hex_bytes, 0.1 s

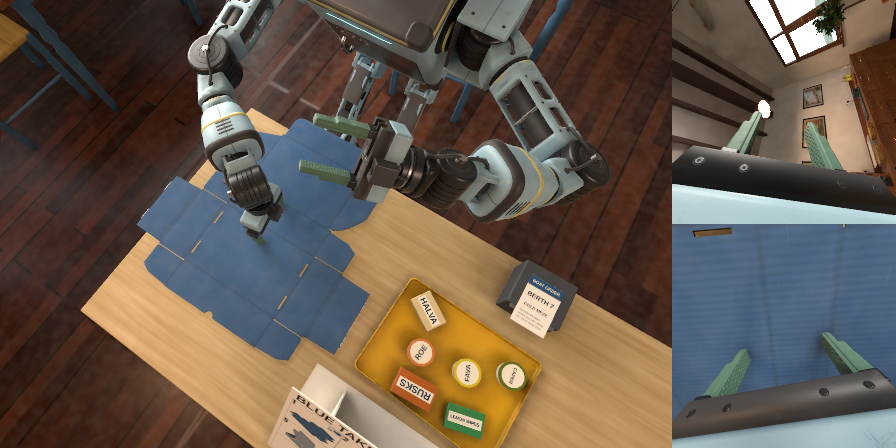R -189 930 331, 1 100 -1, 39 0 92, 100. L -40 474 279, -93 -35 9, -34 76 -55, 60. Base. Camera 946, -2 94 33, 100 2 0

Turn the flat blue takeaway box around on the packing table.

82B8277FE8057E96A817475982B7F47CF72A6B7746800800800
